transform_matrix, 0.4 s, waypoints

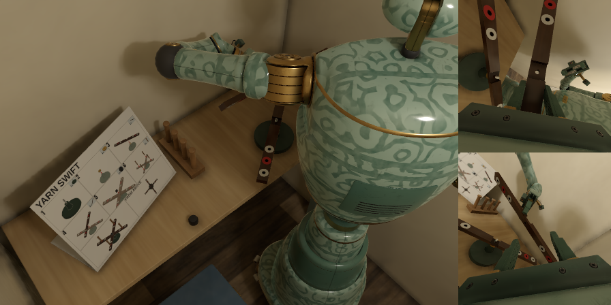R 334 36 315, 34 94 -10, 57 -12 81, 62. L 366 256 268, -11 -86 -49, -24 -45 86, 36. Base. Camera -690 325 1261, 60 4 -80, 7 -100 0
right matrix: -0.750 0.568 0.338 0.334 0.331 -0.120 0.936 0.036 0.572 0.814 -0.098 0.315; gripper: 0.062
left matrix: 0.963 -0.244 -0.114 0.366 -0.217 -0.454 -0.864 0.256 0.159 0.857 -0.490 0.268; gripper: 0.036
base: 0.000 0.000 0.000

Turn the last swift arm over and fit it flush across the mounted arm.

right matrix: -0.905 0.356 0.233 0.338 0.232 -0.046 0.972 0.062 0.356 0.933 -0.041 0.328
left matrix: 0.982 -0.032 -0.185 0.341 -0.186 -0.273 -0.944 0.230 -0.020 0.962 -0.274 0.303; gripper: 0.026
